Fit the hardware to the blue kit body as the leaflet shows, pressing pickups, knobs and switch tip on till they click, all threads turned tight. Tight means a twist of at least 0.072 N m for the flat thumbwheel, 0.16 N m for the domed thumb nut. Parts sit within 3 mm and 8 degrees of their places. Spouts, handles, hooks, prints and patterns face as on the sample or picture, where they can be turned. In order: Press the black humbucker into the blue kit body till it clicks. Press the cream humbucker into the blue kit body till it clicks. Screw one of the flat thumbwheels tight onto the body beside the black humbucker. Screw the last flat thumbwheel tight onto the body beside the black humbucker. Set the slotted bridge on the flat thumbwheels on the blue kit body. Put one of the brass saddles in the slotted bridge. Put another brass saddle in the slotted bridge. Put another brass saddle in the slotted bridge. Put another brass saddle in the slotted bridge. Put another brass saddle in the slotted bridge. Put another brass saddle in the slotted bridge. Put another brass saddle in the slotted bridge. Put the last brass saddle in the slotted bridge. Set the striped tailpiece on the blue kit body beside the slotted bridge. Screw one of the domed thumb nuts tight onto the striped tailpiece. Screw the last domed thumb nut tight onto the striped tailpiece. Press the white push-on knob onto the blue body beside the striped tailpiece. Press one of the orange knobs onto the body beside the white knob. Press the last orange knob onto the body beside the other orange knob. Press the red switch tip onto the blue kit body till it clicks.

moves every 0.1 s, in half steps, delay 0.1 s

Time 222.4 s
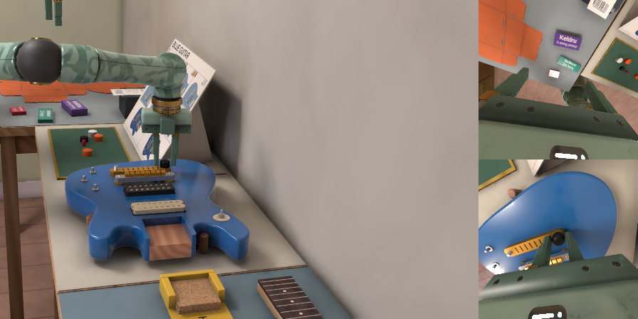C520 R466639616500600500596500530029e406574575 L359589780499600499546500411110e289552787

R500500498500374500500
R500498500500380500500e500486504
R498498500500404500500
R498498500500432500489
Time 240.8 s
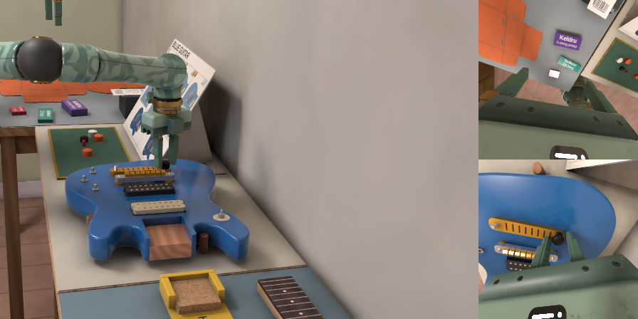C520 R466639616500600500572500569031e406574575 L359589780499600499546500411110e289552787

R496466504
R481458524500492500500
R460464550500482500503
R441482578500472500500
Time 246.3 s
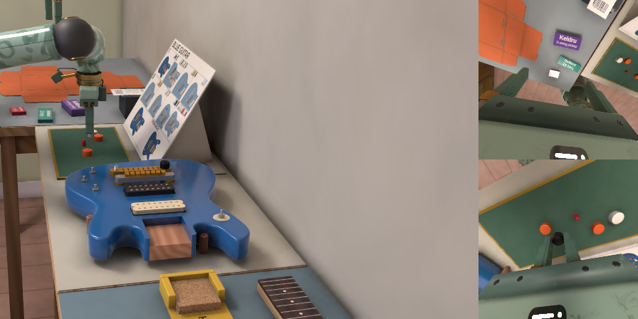C520 R409643679500600501482499598023e414569611 L359589780499600499546499411110e289552787

R548476381498506500500
R546476380498506500500
R548478379498508500500
R548478379498508500500
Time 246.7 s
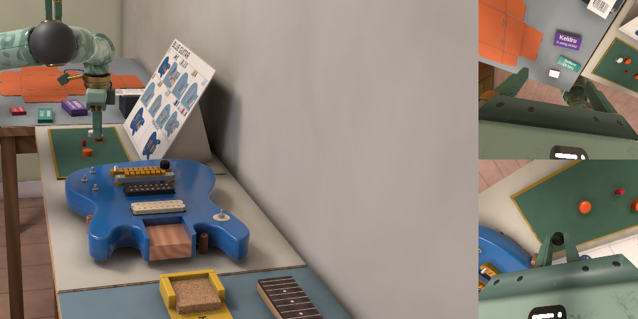C520 R419638654501600501486499599023e410567586 L359589780499600499546499411110e289552787

R548476381498506500500
R550476381498506500500
R550478381498506500500
R547482385498506500500
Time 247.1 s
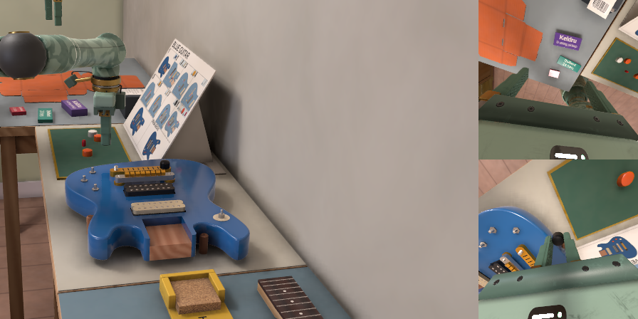C520 R431632627501600501491499600023e397571562 L359589780499600499546499411110e289552787

R544490392498506498500
R536506414
R525520436498504500500
R514524465
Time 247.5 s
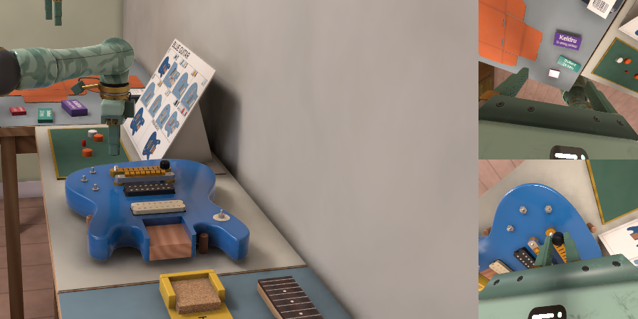C520 R438633609501600501494499600023e390577553 L359589780499600499546500411110e289552787

R506520487
R500510498
hold
hold
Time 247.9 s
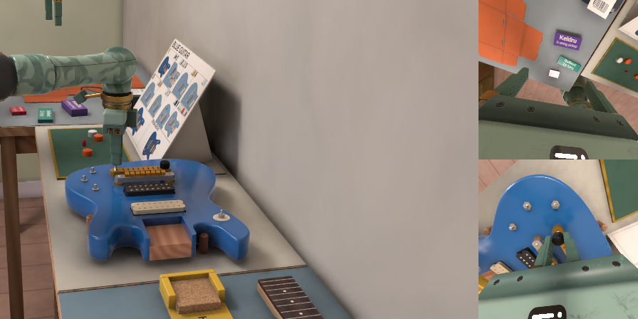C520 R439636607501600500495500600023e390578553 L359589780499600499546500411110e289552787

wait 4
R498502500
R498506500
R500508500
R500506500
R500506500e502508498
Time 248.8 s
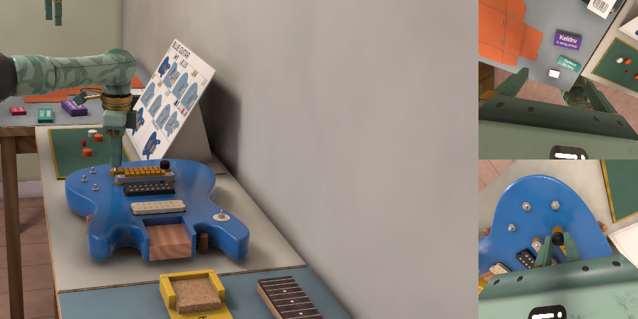C520 R439637607501600500495500600023e390578553 L359589780499600499546500411110e289552787

R498508498
hold
R500500500
hold
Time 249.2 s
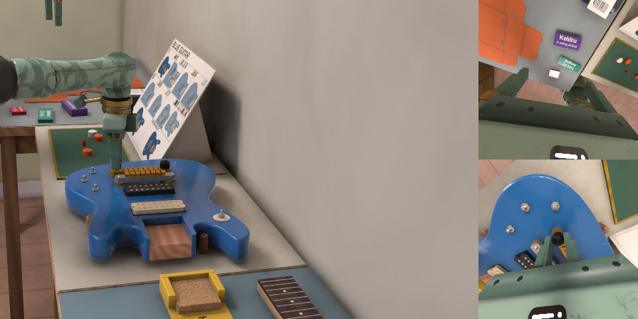C520 R439638607501600500495500600023e390579553 L359589780499600499546500411110e289553787

hold
R500498500500524500500
R500498500500552500500
R500500500500584500500
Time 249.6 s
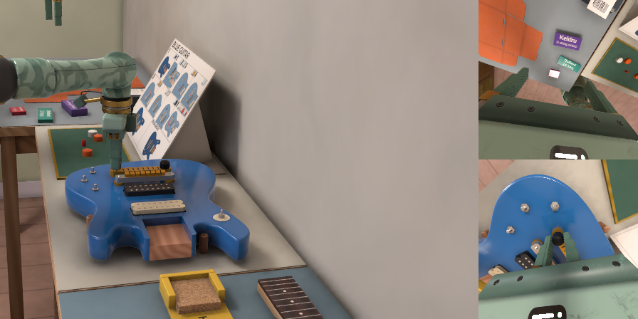C520 R439638607501600500501500600023e390579553 L359589780499600499546500411110e289553787

R500500498500606500500
R500500498500620500500
R500500498500624500500
R498498500500624500500
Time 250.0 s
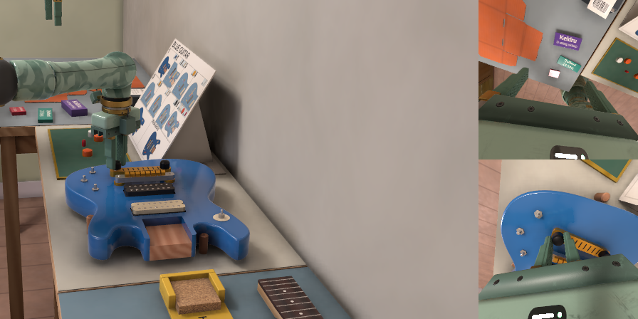C520 R439638607501600500565499576023e390581553 L359589780499600499546500411110e289553787

R498498500498622500500
R498498500500622500500e500496500
R498498500500624500500
R498498500500624500500
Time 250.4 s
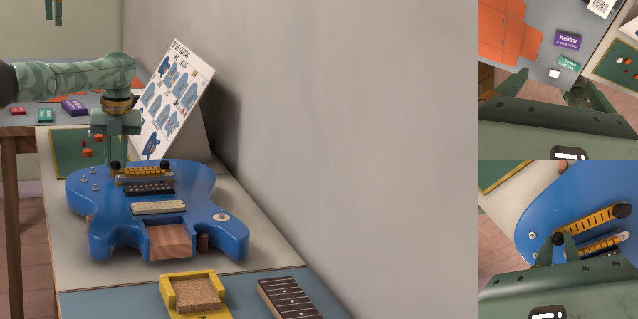C520 R439639607501600500599499487023e390581552 L359589780499600499546500411110e289552787

R498498500500624500500
R498498500500622500500
R498498500500622500500
R500498500500624500500
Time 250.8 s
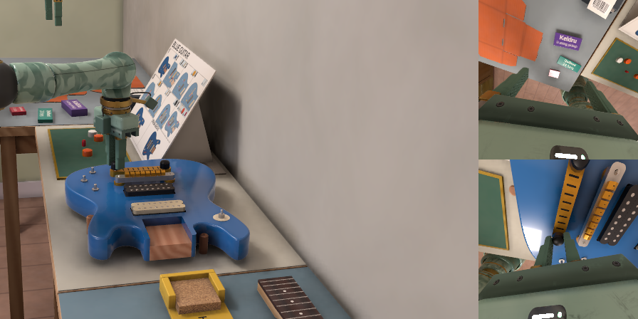C520 R439639607501600500554500416023e390582552 L359589780499600499546500411110e289552787

R500498502500624500500
R500498502500622500500
R500498500500618500500e502498500
R500498500500590500500
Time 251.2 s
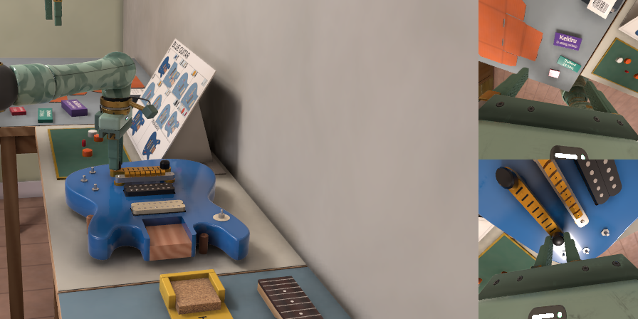C520 R439639607501600500480500402023e390583552 L359589780499600499546500411110e289552787

R500498500498560500500
R500498500500544500500
R500498500500542500500
R500498500500542500500
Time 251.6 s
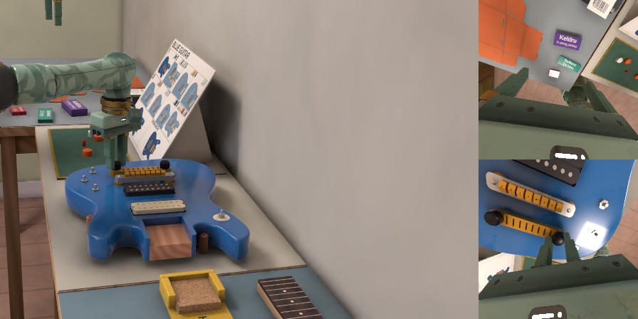C520 R439639607501600500434501425023e390583552 L359589780499600499546500411110e289552787

R500498500500546500500
R500498500498572500500
R500498500500602498500
R502498500500618498500
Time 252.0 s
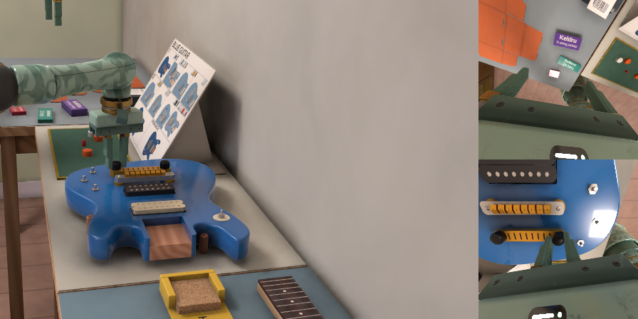C520 R439639607501600500407501464023e390583552 L359589780499600499546500411110e289552787

R502498500500622500500e502498500
R502498500500624498500
R502498500500620498500
R502498498500596500500
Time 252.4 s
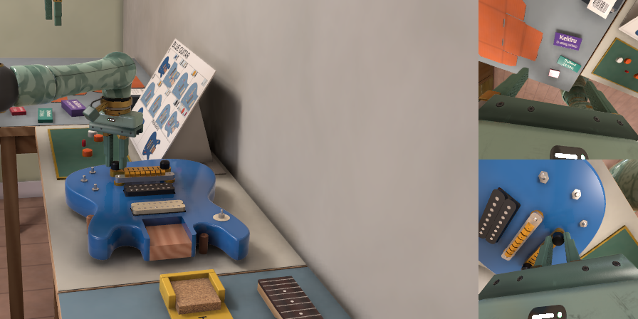C520 R439639607501600500408501539023e390583553 L359589780499600499546500411110e289552787

R502498498500568498510
R502498500500540498507
hold
R498500500500482500500
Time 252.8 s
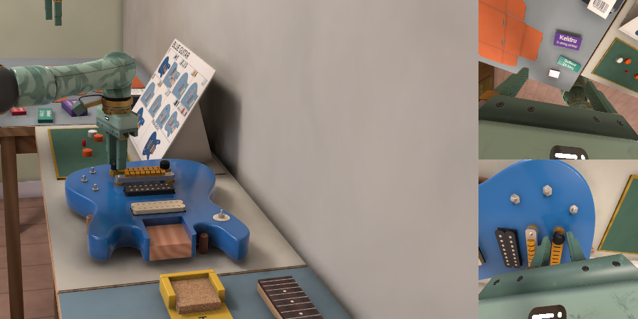C520 R439639607501600500440501580030e390584553 L359589780499600499546500411110e289552787

R496498498500452500500
R498498498500418500500
R498498500500392500500e502492500
R498500502500378500500
